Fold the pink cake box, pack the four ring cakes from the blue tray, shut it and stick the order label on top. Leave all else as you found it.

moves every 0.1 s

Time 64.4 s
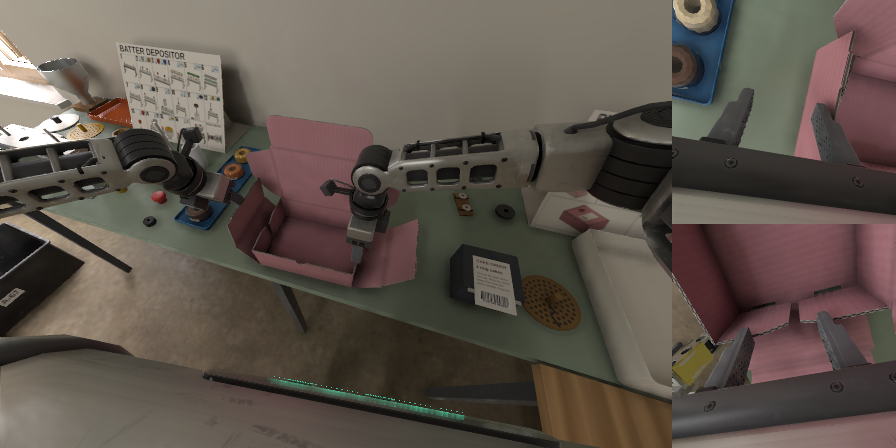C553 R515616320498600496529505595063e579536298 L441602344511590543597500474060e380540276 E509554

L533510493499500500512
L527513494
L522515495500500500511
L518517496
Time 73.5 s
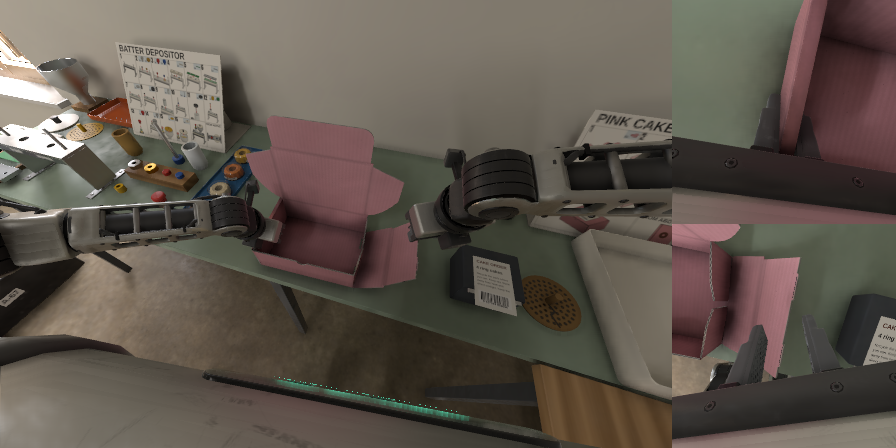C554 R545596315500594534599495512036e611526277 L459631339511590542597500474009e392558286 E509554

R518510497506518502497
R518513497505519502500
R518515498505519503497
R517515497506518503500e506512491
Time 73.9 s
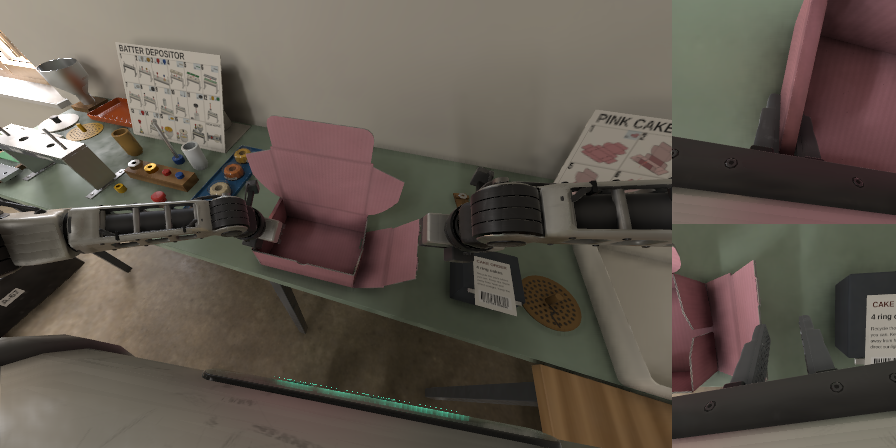C554 R553602313508591541599499483030e615531273 L459631338511590542597500474009e392558286 E509554

R514512497505514502500e504506494
Re501502498
hold
hold
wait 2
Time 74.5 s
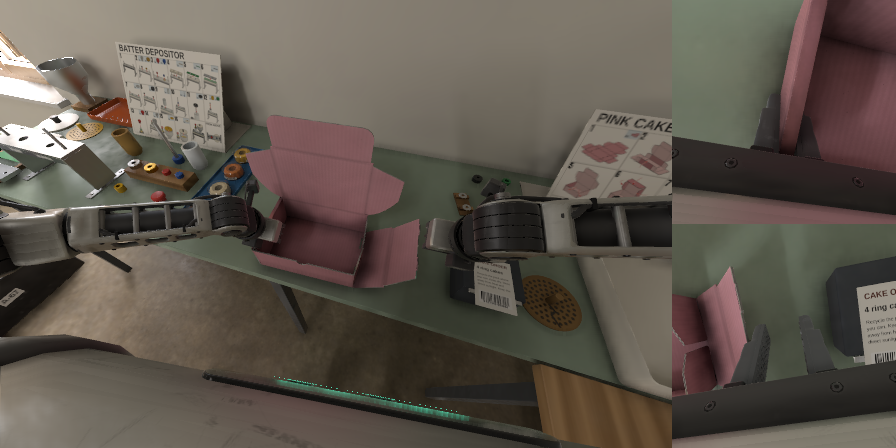C554 R555604313510590543597501475030e616533271 L459630339511590542597500474009e392558286 E509554

R500501502
hold
hold
hold
R494510502500500501500
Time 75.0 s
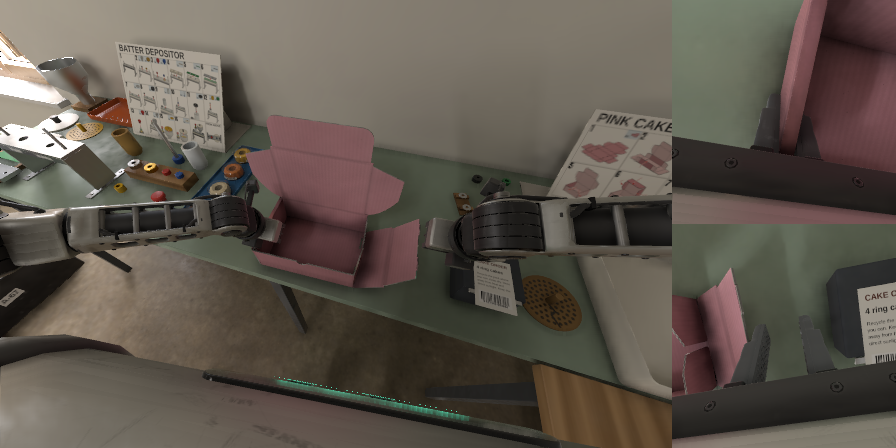C554 R555604313510590543597501475030e616533271 L459630339511590542597500474009e392558286 E509554

R487517504500499502500
R479507506
R474492508500501499508
R475486507
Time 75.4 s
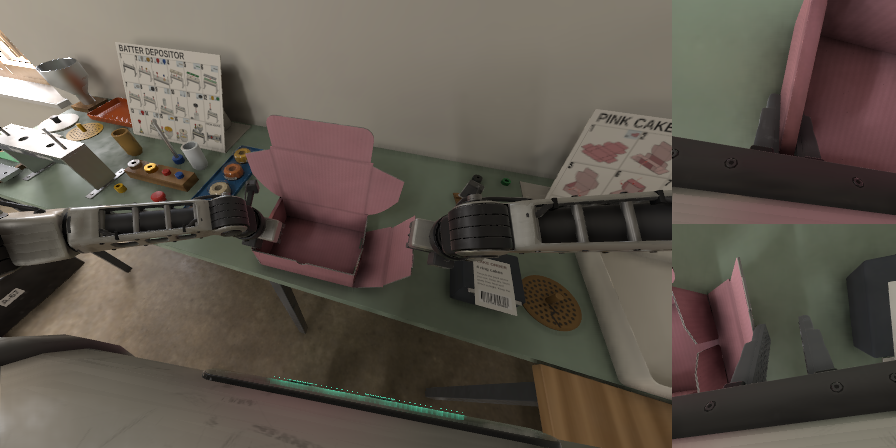C554 R547606315509590543597502475032e610536278 L459631339511590542597500474009e392558286 E509554

R478487506499501498516
R475493507
R467500509500500500512e470503523
R464505510e468505522
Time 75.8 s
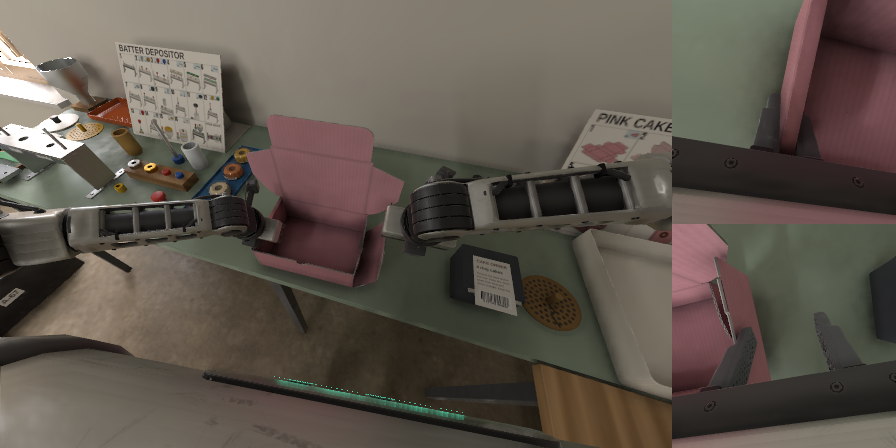C554 R536603318511590542596500474059e599536287 L459631339511590542597500474009e392558286 E509554

R466508509500500500513e466506520
R471510508e471509515
R476512507500499500510
R481515505
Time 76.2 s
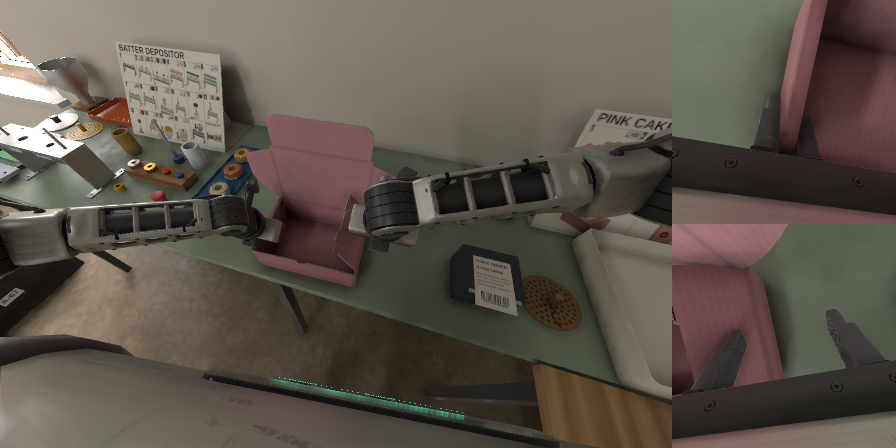C554 R524606322512590542596500474081e587539294 L459630339511590542597500474009e392558286 E509554

R482516505500499500503
R482514505
R483513505500500501486
R483516505
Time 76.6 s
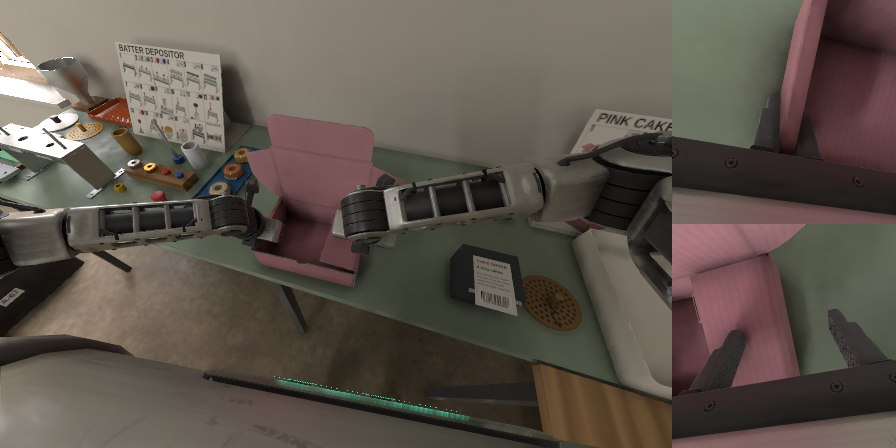C554 R516612324511590543597501474072e580544296 L459630339511590542597500474009e392558286 E509554

R483520504500500500484
R489523503e485511501
R496524501500499500485
R503522500
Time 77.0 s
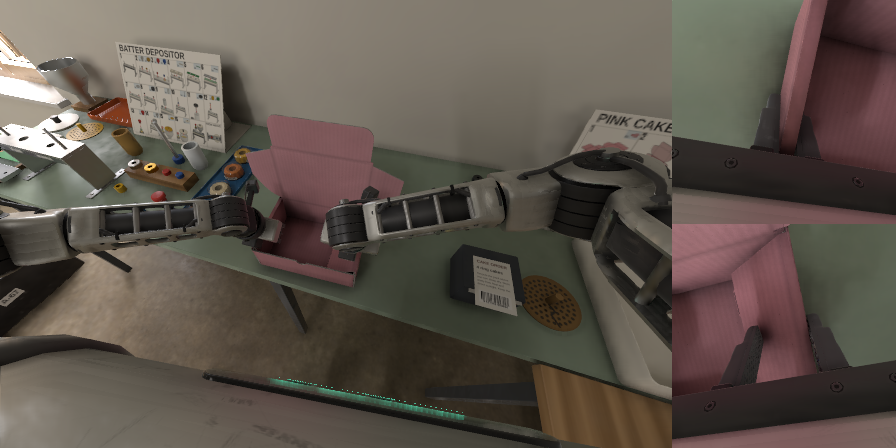C554 R512621325512590543597500474043e574549297 L459631339511590542597500474009e392558286 E509554

R503520499499500500491
R505517499
R503515499500500501493
R504512499500500501500
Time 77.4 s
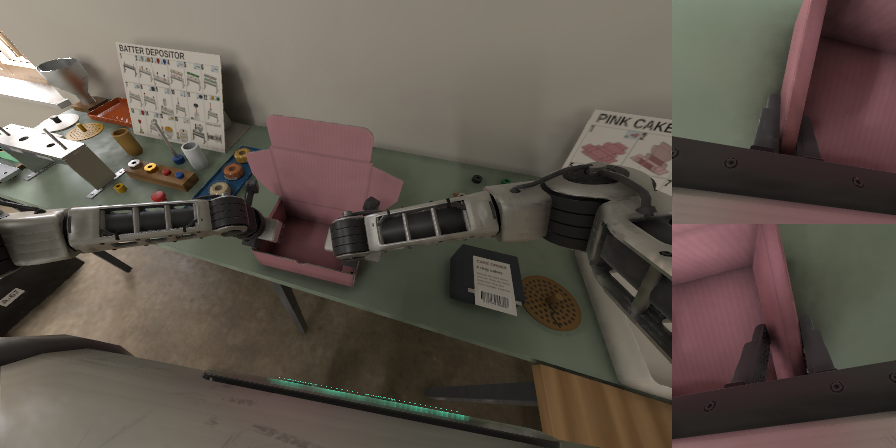C554 R514627324511590543597500474029e574552295 L459631339511590542597501474009e392558286 E509554

R504510499500500500490
R505506499500500500490
R506506499499500499490
R507505499499500498490
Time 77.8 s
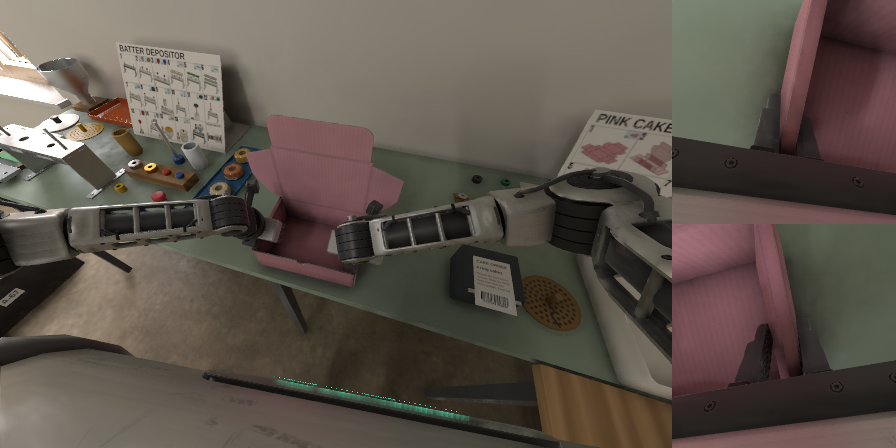C554 R514628324509590544597502474025e576553295 L459631339511590542597501474009e392558286 E509554

R508504499499500498490
R508503499
R507503499498500497490
R506503499498500497490
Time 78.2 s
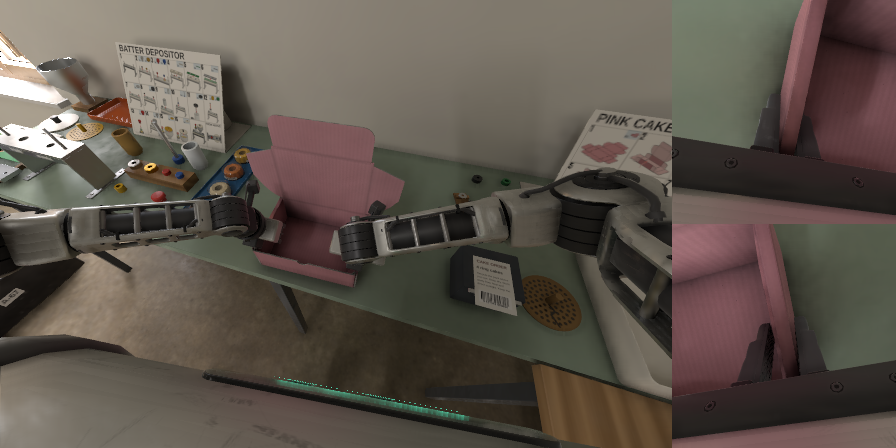C554 R515628324509590544597503474021e577553294 L460631339511590542597500474009e392558286 E509554

R505503500499500497490
R505504500499500497490
R504504500499500497490
R504504500499501497491
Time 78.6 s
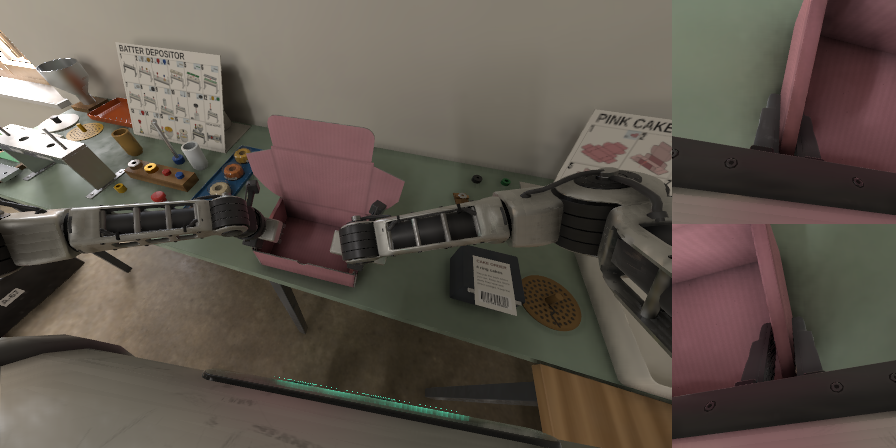C554 R516628324509590543597502474016e578553294 L460631339511590542597500474009e392558286 E509554

R503502500499500498492
R503499500499500498493e498496502
R502498500499500498493e498494503
R500497501499500499495
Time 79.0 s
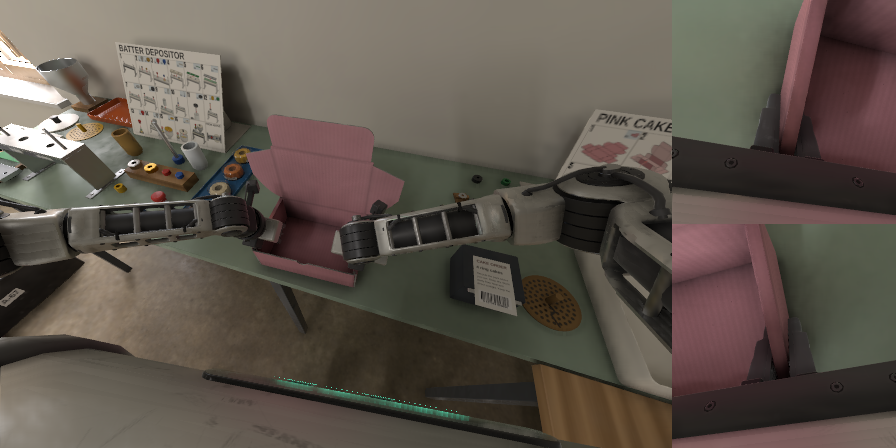C554 R516628323510590543597501474010e577551295 L460631338511590542597500474009e392558286 E509554

R500498501500500499495
R500498501500500500495
hold
hold
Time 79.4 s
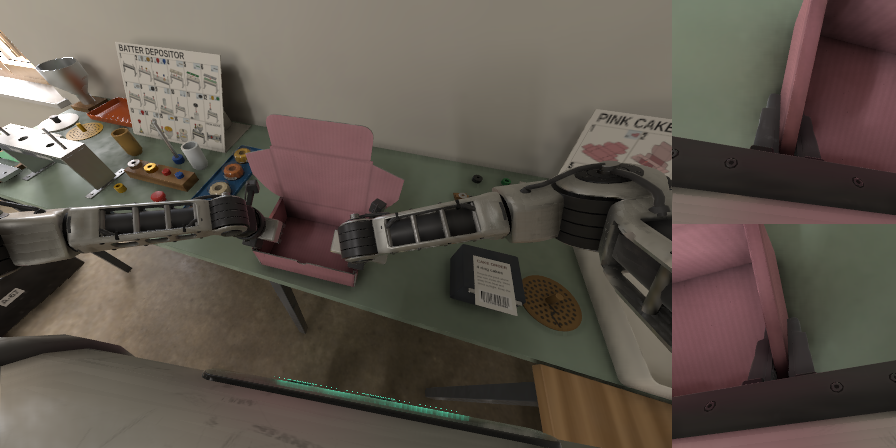C554 R517627323512590542597500474009e577551295 L460630338511590542597500474009e392558286 E509554

R500503501
R500508501
R499512500
R499515500
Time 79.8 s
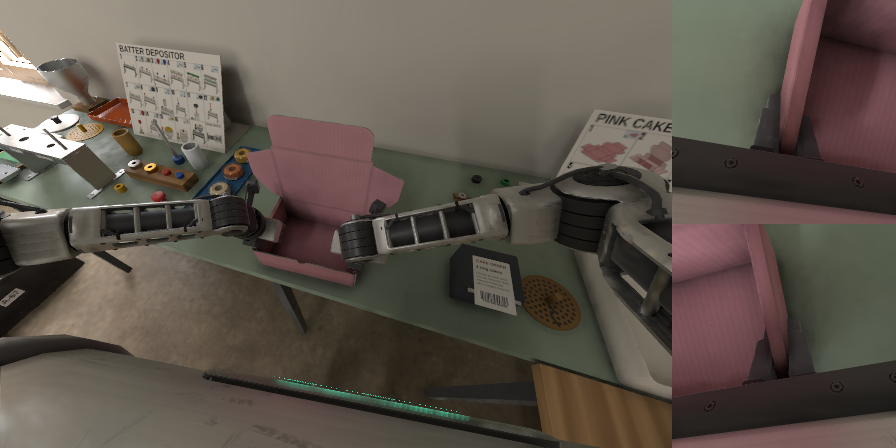C553 R516628324511590543597500474009e577552295 L459631339511590542597500474009e392558286 E509554

R499521500 L499504500
R499524500
R499523500
R499520499
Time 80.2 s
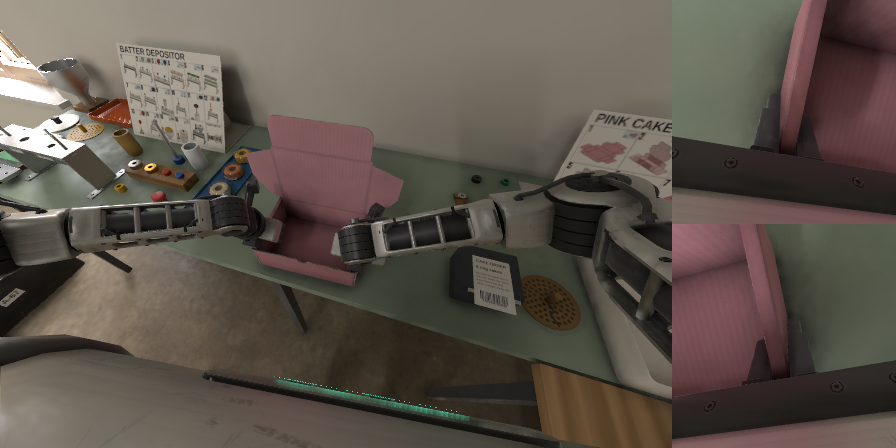C553 R516631325511590542597500474009e576554295 L459631339511590542597500474009e392558287 E509554

hold
R498518500
hold
R498518500500500500510
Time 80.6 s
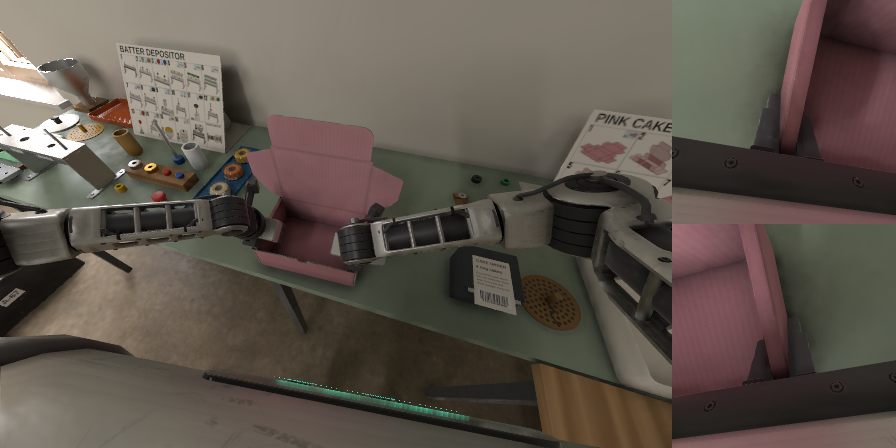C553 R516631324511590542597500474011e576554295 L459631339511590542597500474009e392558287 E509554

R498518500500500500503
R499516500
R500513501502501499500
R500510501
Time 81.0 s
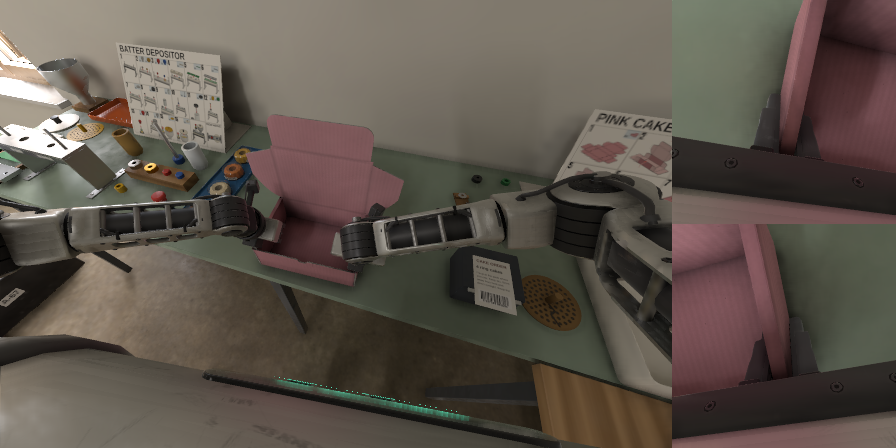C553 R516631324509591540597502475013e577554294 L459631339511590542597500474009e392558286 E509554

R500504501
R500500501
R500499501
hold
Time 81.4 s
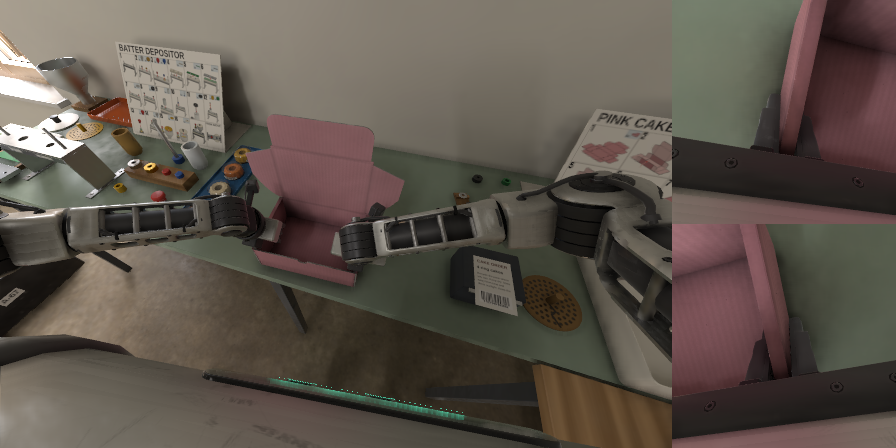C554 R516630324510590541597501474012e577554294 L459630339511590542597500474009e392558286 E509554

hold
hold
R499483500501500499514e500488504 L500488500500501500516
R499464499501500499526e504478506 L500471500500501500528
